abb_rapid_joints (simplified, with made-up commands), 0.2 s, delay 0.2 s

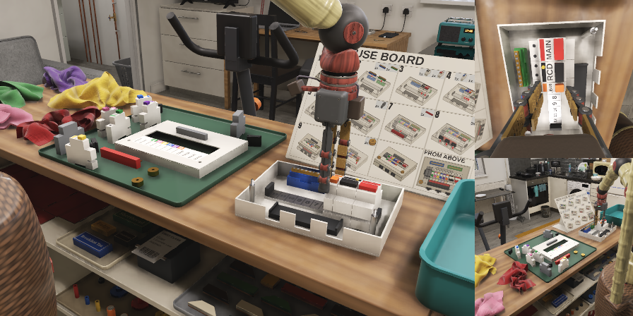R joints 27 36 21 69 0 55 41, 659 -316 80, 0 0 -100, -93 -37 0, 44. Torso joints 244. Base. Camera 24 -811 480, 58 70 -42, 77 -63 0
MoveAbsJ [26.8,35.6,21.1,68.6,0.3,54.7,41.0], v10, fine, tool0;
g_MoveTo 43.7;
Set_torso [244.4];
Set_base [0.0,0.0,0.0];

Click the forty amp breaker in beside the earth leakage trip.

MoveAbsJ [26.8,35.9,21.2,68.5,0.3,54.7,40.9], v20, fine, tool0;
g_MoveTo 30.2;
Set_base [0.0,0.2,0.0];
